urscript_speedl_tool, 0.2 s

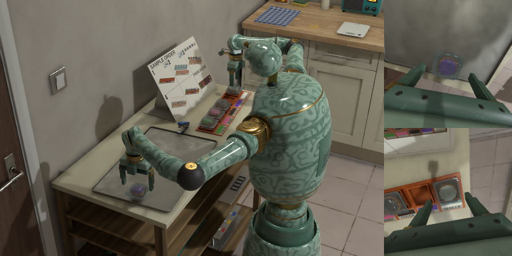R 209 1193 2392, 0 100 0, 39 0 92, 79. L -217 1209 1552, 0 100 2, 94 1 -35, 104. Base. Camera 1275, 0 53 85, 100 1 0

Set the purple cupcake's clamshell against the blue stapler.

speedl(in_tool([0.000, 0.000, 0.000, 0.00, 0.00, 0.00]), a=5) # right
rq_move(73) # right
speedl(in_tool([0.003, 0.000, -0.030, 0.01, -0.02, -0.77]), a=5) # left
rq_move(15) # left
set_base([0.000, 0.000, 0.00])
